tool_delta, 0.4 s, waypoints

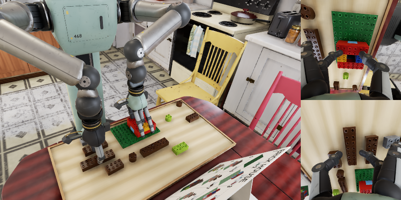R -158 595 450, 0 100 -1, -54 0 84, 43, tips 0 -31 145, 23 99 132, 0 29 147, -23 102 129. L -26 572 619, 1 100 0, -56 0 83, 41, tips 0 30 145, 23 -95 136, 0 -28 146, -23 -95 136. Base. Camera 1411, 4 60 80, 100 -7 0

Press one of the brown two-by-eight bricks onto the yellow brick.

R500500500500500500501t500499500i500503497m500500500r500500500 L491443489500500500506t500503500i500492494m500497500r500492494 B500500500
